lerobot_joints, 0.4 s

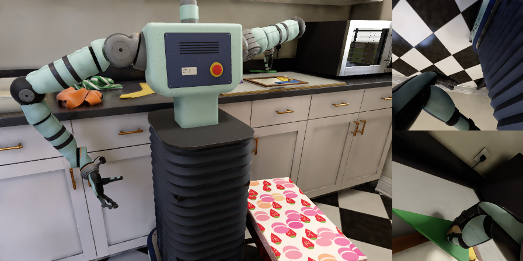R joints 65 102 -71 82 -127 64 -134, 483 -659 992, 2 -4 -100, 59 -81 5, 7, tips 13 30 105, 18 51 106, 4 48 105. L joints 1 74 -74 100 -95 63 -128, -41 305 670, -58 -81 -3, 38 -31 87, 81, tips 13 10 103, 18 -89 104, 3 -89 105. Torso joints 231. Base. Camera -840 304 1201, 87 -32 -37, -35 -94 0
{"right_j1.pos": 64.7, "right_j2.pos": 102.3, "right_j3.pos": -70.6, "right_j4.pos": 81.7, "right_j5.pos": -126.7, "right_j6.pos": 63.7, "right_j7.pos": -133.6, "right_grip.pos": 8, "right_thumb_x.pos": 12.6, "right_thumb_y.pos": 30.0, "right_thumb_z.pos": 104.8, "right_index_x.pos": 18.2, "right_index_y.pos": 50.6, "right_index_z.pos": 105.8, "right_middle_x.pos": 3.5, "right_middle_y.pos": 48.3, "right_middle_z.pos": 105.1, "left_j1.pos": 0.6, "left_j2.pos": 74.0, "left_j3.pos": -74.4, "left_j4.pos": 100.2, "left_j5.pos": -95.1, "left_j6.pos": 63.3, "left_j7.pos": -128.3, "left_grip.pos": 100, "left_thumb_x.pos": 12.7, "left_thumb_y.pos": 10.3, "left_thumb_z.pos": 103.3, "left_index_x.pos": 17.8, "left_index_y.pos": -89.0, "left_index_z.pos": 104.3, "left_middle_x.pos": 3.4, "left_middle_y.pos": -89.5, "left_middle_z.pos": 105.3, "t1.pos": 230.7, "forward.pos": 0.0, "left.pos": 0.0, "turn_left.pos": 0.0}

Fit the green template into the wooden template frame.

{"right_j1.pos": 58.2, "right_j2.pos": 108.8, "right_j3.pos": -72.4, "right_j4.pos": 82.7, "right_j5.pos": -102.5, "right_j6.pos": 42.3, "right_j7.pos": -155.1, "right_grip.pos": 0, "right_thumb_x.pos": 14.1, "right_thumb_y.pos": 38.7, "right_thumb_z.pos": 101.9, "right_index_x.pos": 17.5, "right_index_y.pos": 43.5, "right_index_z.pos": 103.6, "right_middle_x.pos": 3.7, "right_middle_y.pos": 45.8, "right_middle_z.pos": 104.2, "left_j1.pos": 0.7, "left_j2.pos": 74.0, "left_j3.pos": -74.4, "left_j4.pos": 100.2, "left_j5.pos": -95.1, "left_j6.pos": 63.4, "left_j7.pos": -128.2, "left_grip.pos": 100, "left_thumb_x.pos": 12.7, "left_thumb_y.pos": 10.3, "left_thumb_z.pos": 103.3, "left_index_x.pos": 17.8, "left_index_y.pos": -89.0, "left_index_z.pos": 104.3, "left_middle_x.pos": 3.4, "left_middle_y.pos": -89.5, "left_middle_z.pos": 105.3, "t1.pos": 230.6, "forward.pos": 0.0, "left.pos": 0.1, "turn_left.pos": 0.0}
